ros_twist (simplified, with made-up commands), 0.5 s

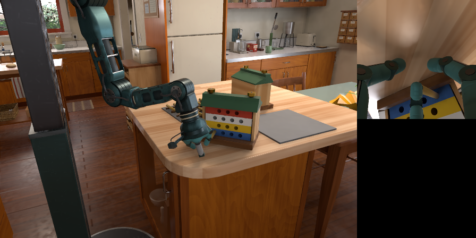R 364 -247 942, 40 34 -85, 24 86 46, 36, tips 0 -26 152, 23 13 152, -23 13 152. Base. Camera -23 -971 1377, 36 86 -37, 92 -40 -3

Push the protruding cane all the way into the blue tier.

twist: {linear: {x: 0.087, y: 0.072, z: 0.007}, angular: {x: 0.00, y: 0.00, z: 0.00}}
gripper: {position: 0.036}
thumb: {thumb_x: 0.000, thumb_y: 0.000, thumb_z: 0.000}
index: {index_x: 0.000, index_y: 0.000, index_z: 0.000}
middle: {middle_x: -0.003, middle_y: 0.002, middle_z: 0.002}
cmd_vel: {linear: {x: 0.000, y: 0.000}, angular: {z: 0.000}}
